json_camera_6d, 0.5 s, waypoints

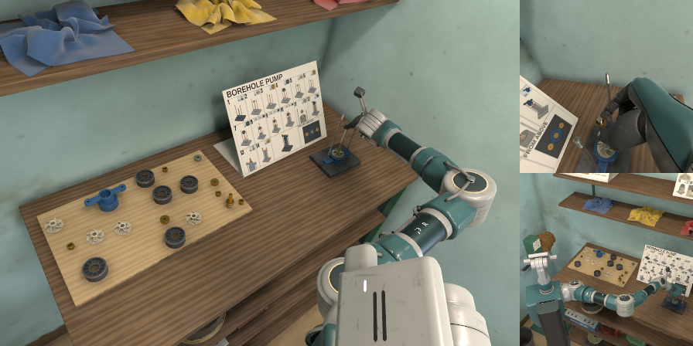R 309 -162 1182, -44 10 89, 82 -34 45, 5, tips 16 31 124, 16 59 126, 6 44 66, -10 42 59, -21 41 53. Base. Camera 886, 12 -68 -72
{"arm": {"position": [0.309, -0.162, 1.182], "rotation": [-0.353, -0.933, -0.069, 0.823, -0.344, 0.451], "gripper": 0.005, "thumb": [0.016, 0.031, 0.124], "index": [0.016, 0.059, 0.126], "middle": [0.006, 0.044, 0.066], "ring": [-0.010, 0.042, 0.059], "little": [-0.021, 0.041, 0.053]}, "base": [0.000, 0.000, 0.000]}

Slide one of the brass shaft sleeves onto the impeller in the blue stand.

{"arm": {"position": [0.299, -0.102, 1.246], "rotation": [-0.353, -0.933, -0.068, 0.823, -0.344, 0.451], "gripper": 0.000, "thumb": [0.016, 0.036, 0.123], "index": [0.016, 0.054, 0.124], "middle": [0.006, 0.044, 0.066], "ring": [-0.010, 0.042, 0.059], "little": [-0.021, 0.041, 0.053]}, "base": [0.000, 0.000, 0.000]}
